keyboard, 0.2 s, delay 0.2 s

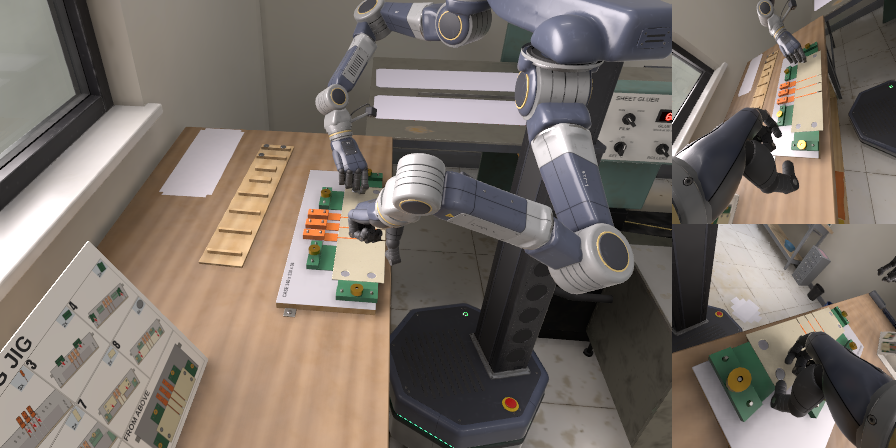R 55 737 1140, 0 100 0, 42 0 -91, 16, tips 17 25 107, 17 69 108, 6 43 73, -10 41 63, -21 39 57. L 83 582 703, 0 100 0, 41 0 -91, 25, tips 16 -19 107, 16 -74 108, 6 -44 74, -10 -40 66, -21 -39 59. Base. Camera 1578, 0 60 80, 100 -1 0

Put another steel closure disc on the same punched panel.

R> a11 r7 s12 ring 0 0 1
